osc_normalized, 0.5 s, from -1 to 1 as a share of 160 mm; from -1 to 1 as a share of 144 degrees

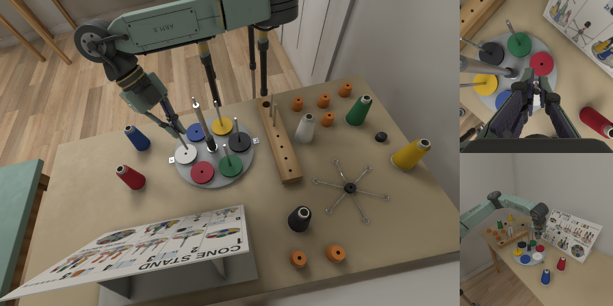R 677 -246 190, 32 28 -90, 65 -76 0, 7. Base. Camera 1045 -108 646, -50 -2 -87, 18 97 -13

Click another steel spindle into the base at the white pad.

[-0.141, -0.110, -0.315, -0.001, 0.000, 0.022, 1.00, 0.000, 0.000, 0.000]
